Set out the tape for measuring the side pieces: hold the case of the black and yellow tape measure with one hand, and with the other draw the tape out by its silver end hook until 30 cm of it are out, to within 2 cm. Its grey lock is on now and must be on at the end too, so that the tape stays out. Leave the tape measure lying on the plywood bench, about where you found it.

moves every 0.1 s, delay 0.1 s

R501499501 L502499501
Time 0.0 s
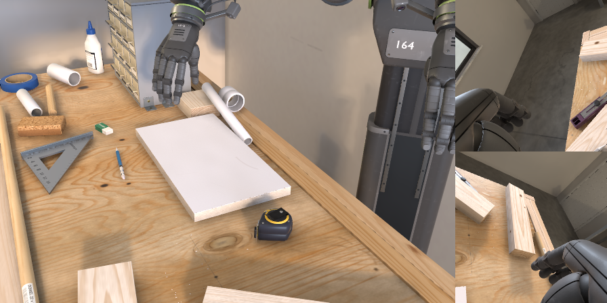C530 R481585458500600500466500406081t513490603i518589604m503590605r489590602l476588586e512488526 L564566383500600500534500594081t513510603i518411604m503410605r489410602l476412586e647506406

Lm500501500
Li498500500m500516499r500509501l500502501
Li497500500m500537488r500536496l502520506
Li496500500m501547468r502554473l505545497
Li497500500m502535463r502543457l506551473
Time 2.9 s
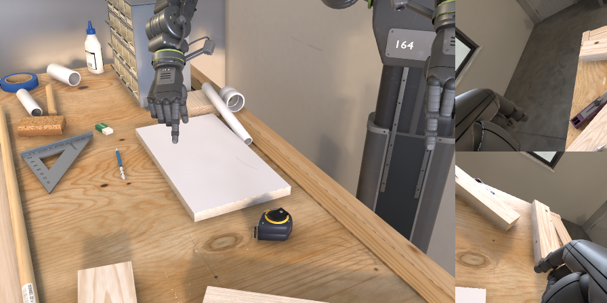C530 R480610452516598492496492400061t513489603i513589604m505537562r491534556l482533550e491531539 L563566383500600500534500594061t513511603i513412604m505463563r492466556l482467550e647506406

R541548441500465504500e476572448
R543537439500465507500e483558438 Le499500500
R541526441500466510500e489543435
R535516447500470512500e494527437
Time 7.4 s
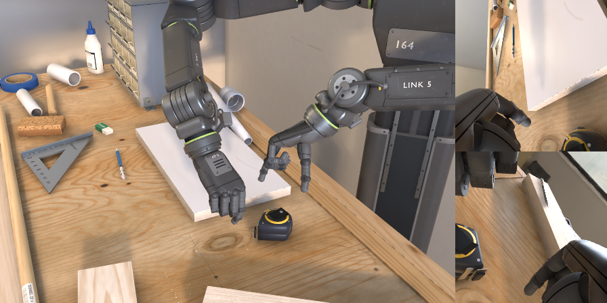C530 R501628418500600500560500420013t513522604i513557605m505537562r491534556l482533550e484556504 L526620431481588457584492447050t513503605i513419606m505463562r492466555l482467550e619558407

L502502501499503500500
hold
hold
hold
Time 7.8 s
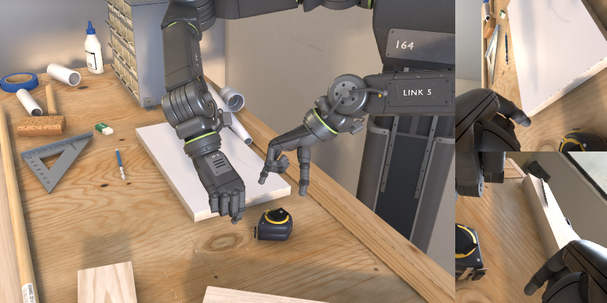C530 R501628418500600500560500420013t513522604i513557605m505537562r491534556l482533550e484556504 L526621432479588457581491442050t513503605i513419606m505463562r492466555l482467550e619561407

hold
hold
R502499501 L502499501
R502498501 L503498501
hold
R502498501 L502499501
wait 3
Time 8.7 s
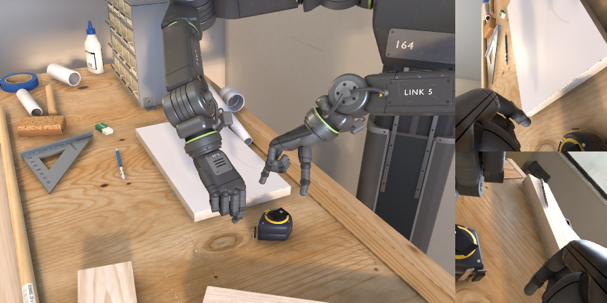C530 R501627418500600500560500420013t513522604i513557605m505537562r491534556l482533550e484556504 L526621432479588457581491442050t513503605i513419606m505463562r492466555l482467550e619561407

L501514499e501517504
L500529498e504536509
L500540498e506550515
L501541499e506550518
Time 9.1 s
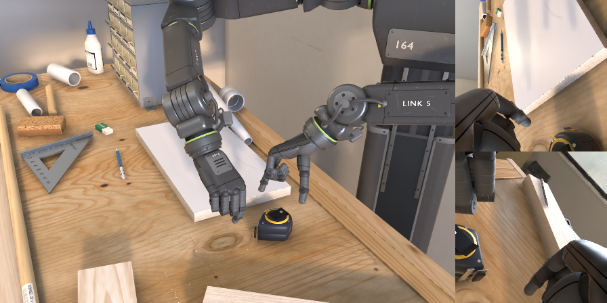C530 R501627418500600500560500420013t513522604i513557605m505537562r491534556l482533550e484556504 L526629431479588457581491442050t513503605i513419606m505463562r492466555l482467550e621570409

L502533500e506539516
L502523500e504526512
L502512501e502514507
Le500506504
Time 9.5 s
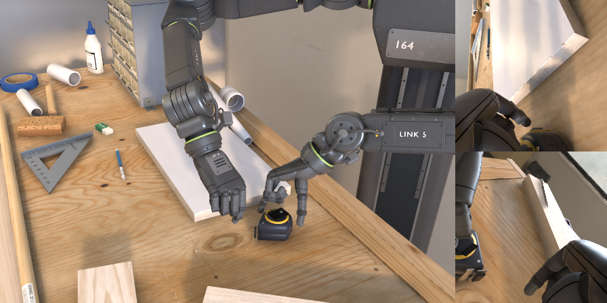C530 R501627418500600500560500420013t513522604i513557605m505537562r491534556l482533550e484556504 L526638431479588457581491442050t513503605i513419606m505463562r492466555l482467550e622581414

L501501501
Lt500499500i500502500
Lt500493500i500507500
Lt500490500i500510500
Lt500491499i500510499
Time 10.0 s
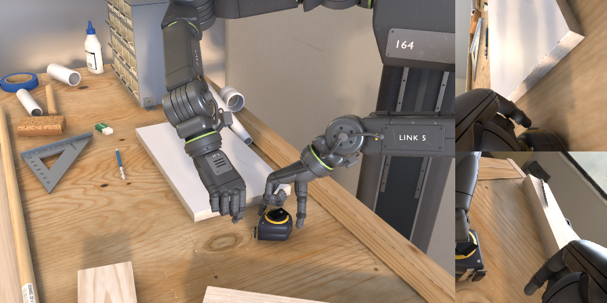C530 R501627418500600500560500420013t513522604i513557605m505537562r491534556l482533550e484556504 L526639431479588457581491442043t513499605i513424606m505463562r492466555l482467550e622581414

Lt500491499i500497499
Lt500499500i500502500
Lt500491500i501512500m500500498r500500498l500499498
Lt500483499i501522499m500500497l501500498
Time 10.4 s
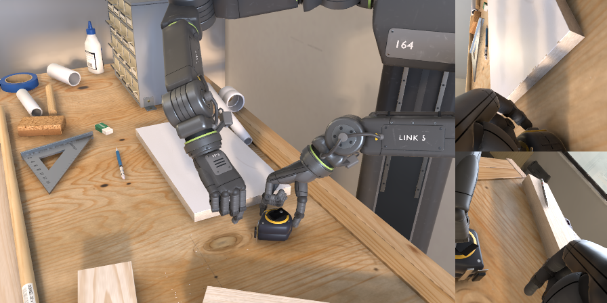C530 R501627418500600500560500420013t513522604i513557605m505537562r491534556l482533550e484556504 L526639431479588457581491442037t514493604i513424605m505463562r492466555l482467550e623581414

Lt500480498i501522498r500500497l501500498
Lt501476496i501523496m500500497l501500498
Li501522496r500500498
Lt501477496i502523496m500500497r500500498l500500498
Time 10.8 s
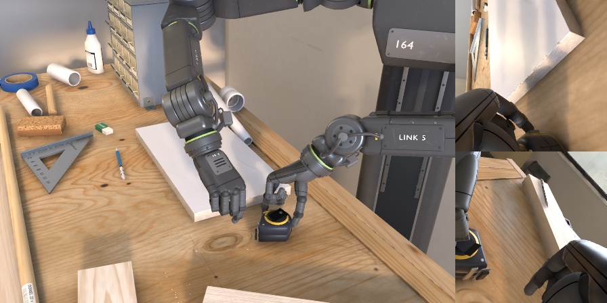C530 R501627418500600500560500420013t513522604i513557605m505537562r491534556l482533550e484556504 L526639431479588457581491442032t513491605i513429606m505463559r492466552l483467547e622581414

Lr500500498l500500498
hold
Lm500500498r500500498l500500498
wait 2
Lm500499498r500499499l500499499
Lt500483498i501518498
Lt500494500i500506500m500501500r499500500l501500500
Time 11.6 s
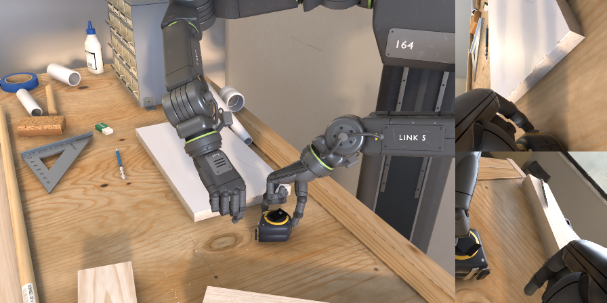C530 R501627418500600500560500420013t513522604i513557605m505537562r491534556l482533550e484556504 L526639431479588457581491442032t514491605i513429605m505463554r492466548l482466544e622581414

Lt500501500i500499500m500501501r500501501l500501501
Lt500501500i500499500
Lt500501500i500499500
Lt500502500i500498500
Lt500507500i500495500m500500502r500500501l500500501
Lt499511500i500489500m500500505r500500502
Lt499512499i500489499m500500505r500499504l500499503
Li500494499m500500505l500500503
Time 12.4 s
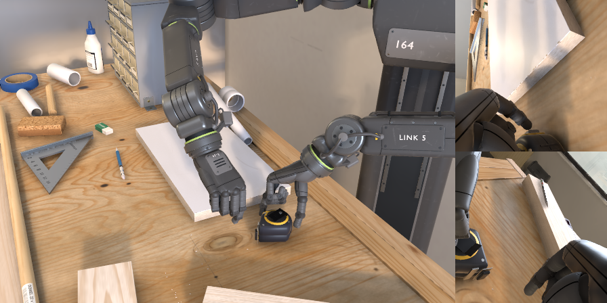C530 R501627418500600500560500420013t513522604i513557605m505537562r491534556l482533550e484556504 L526639431479588457581491442049t513502605i513417606m505464557r492467551l482467545e622581414

Lr499500503
Lt500501500m500500503r499500503l501501503
hold
Li500497499r500500501
R502500501 L501499500500502500500
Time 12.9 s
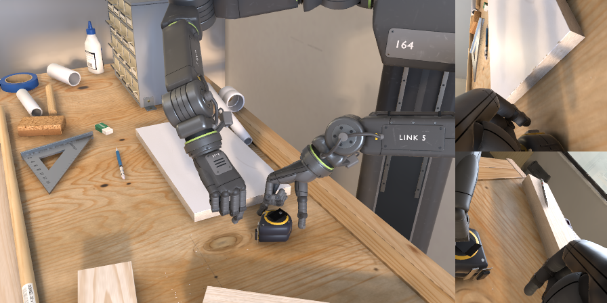C530 R501627418500600500560500420013t513522604i513557605m505537562r491534556l482533550e484556504 L526639431479588457581491442054t513507604i513418606m505464562r491466555l482468550e622581414

R505502501 L501499499500507500500e500500499
R508504501 L501499498500514500500e502501499
R513507502 L501499496500519500500e502502500
R517510502 L500499495500522500500e501502501
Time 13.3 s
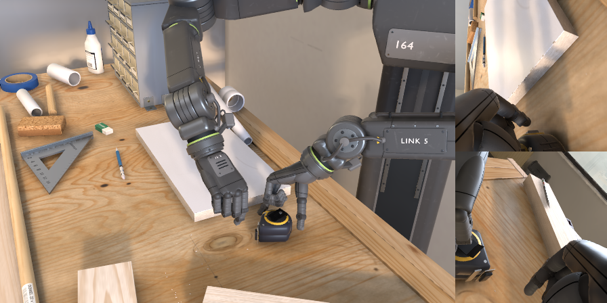C530 R503629418500600500560500420013t513522604i513557605m505537562r491534556l482533550e484557504 L526639430475588459575491434053t513507604i513418606m505464562r491466555l482468550e623581414

R519512502 L499499495501522500500e499504503
R519513503 L499499495501522501500e497506505
R516510503 L499499496501522501500e494505506
R512507502 L499499496500521501500
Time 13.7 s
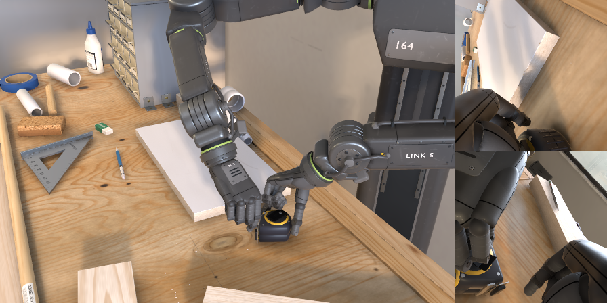C530 R509633419500600500560500420013t513522604i513557605m505537562r491534556l482533550e484558503 L525639429466588468555492417053t513507604i513418606m505464562r492466555l482468550e623582414

R508504501 L500499498500515501500
R505501501
hold
hold
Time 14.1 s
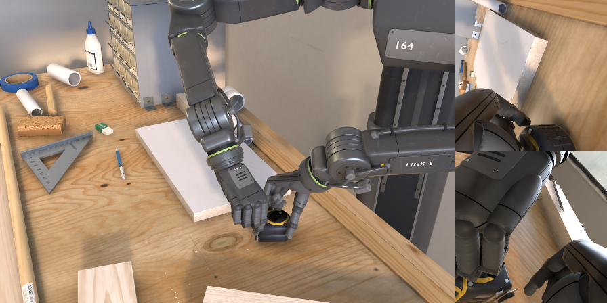C530 R511634419500600500560500420013t513522604i513557605m505537562r491534556l482533550e484559502 L524639428460588474541492409053t513507604i513418606m505464562r492466555l482468550e622583416

hold
R506505502 L501499500
R511511503500499500500 L501499499500499500500
R513513503 L500499498
R511510502500498500500 L500499498500498500500
